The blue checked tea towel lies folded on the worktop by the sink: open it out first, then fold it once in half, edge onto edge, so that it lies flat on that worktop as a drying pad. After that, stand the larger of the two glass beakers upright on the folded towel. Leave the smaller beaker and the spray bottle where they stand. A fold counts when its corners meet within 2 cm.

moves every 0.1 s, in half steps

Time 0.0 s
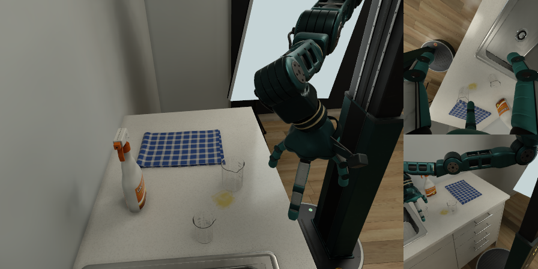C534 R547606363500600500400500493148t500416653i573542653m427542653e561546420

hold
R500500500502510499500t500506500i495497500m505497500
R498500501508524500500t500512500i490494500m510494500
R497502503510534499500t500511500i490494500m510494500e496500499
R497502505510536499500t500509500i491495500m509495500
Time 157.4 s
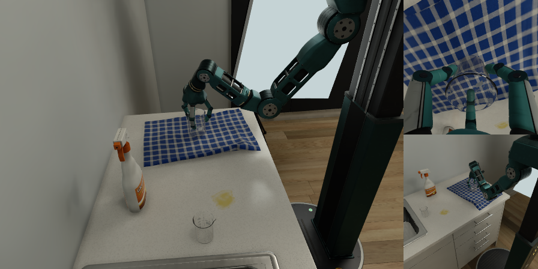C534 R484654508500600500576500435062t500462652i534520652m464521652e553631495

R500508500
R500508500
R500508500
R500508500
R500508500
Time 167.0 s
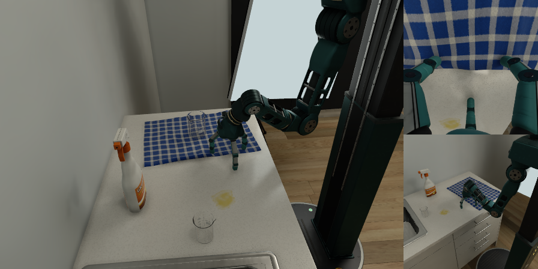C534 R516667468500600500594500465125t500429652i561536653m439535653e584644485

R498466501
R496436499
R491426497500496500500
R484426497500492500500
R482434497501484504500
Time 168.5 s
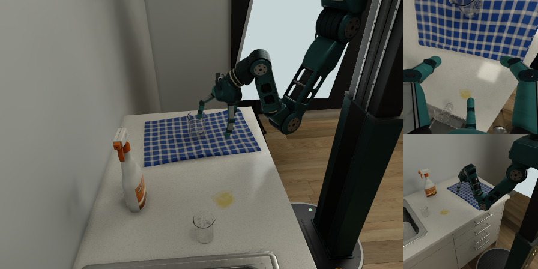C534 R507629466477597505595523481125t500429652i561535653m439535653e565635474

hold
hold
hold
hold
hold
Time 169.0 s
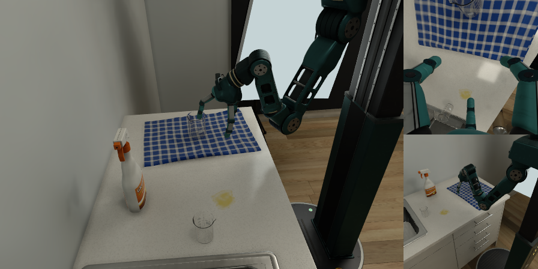C534 R507629466477597505595523481125t500429652i561535653m439535653e565635474

hold
hold
hold
hold
hold
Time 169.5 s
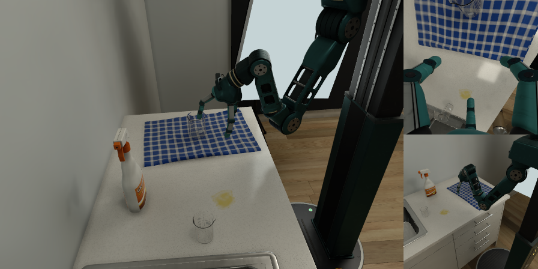C534 R507629466477597505595523481125t500429652i561535653m439535653e565635474

done
